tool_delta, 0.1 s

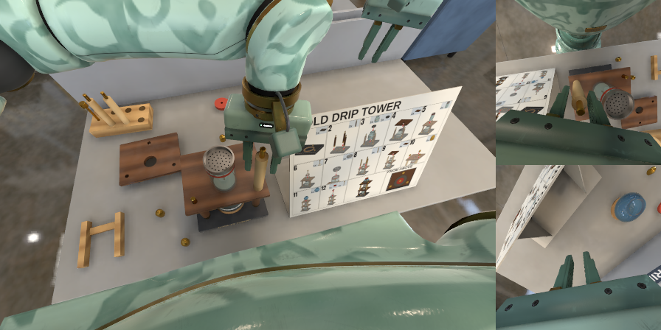R 280 273 429, -1 100 0, -93 -1 37, 19. L 23 303 159, -3 98 -20, -99 0 13, 34. Base. Camera 1295, 0 89 46, 100 0 0

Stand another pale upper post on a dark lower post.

R500500500 L501500492 B500500500
